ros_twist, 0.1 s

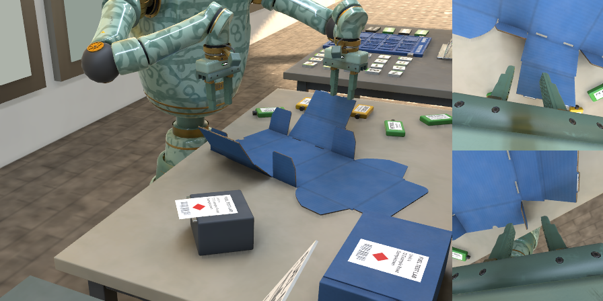R 373 -179 167, 0 6 -100, 4 -100 -6, 45. L 516 143 160, -1 0 -100, -99 -11 1, 43. Base. Camera 1364 -1011 589, -70 60 -40, 65 76 0

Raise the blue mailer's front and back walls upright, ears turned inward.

right_twist: {linear: {x: -0.085, y: 0.028, z: -0.050}, angular: {x: -0.05, y: -0.08, z: 0.00}}
right_gripper: {position: 0.045}
left_twist: {linear: {x: 0.081, y: -0.042, z: -0.040}, angular: {x: 0.02, y: -0.03, z: -1.83}}
left_gripper: {position: 0.043}
cmd_vel: {linear: {x: 0.000, y: 0.000}, angular: {z: 0.00}}
